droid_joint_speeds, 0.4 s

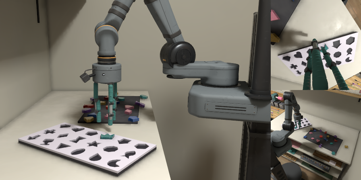R joints -13 -19 17 134 -9 33 106, 437 176 888, 1 0 -100, -99 -15 -1, 47. Torso joints 731. Base. Camera 73 1086 1197, 27 -94 -20, -96 -28 0

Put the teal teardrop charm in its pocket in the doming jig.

[0.53, 0.07, -0.12, 0.05, 0.00, 0.07, -0.86, 0.63, 0.000, 0.000, -0.001, 0.000]
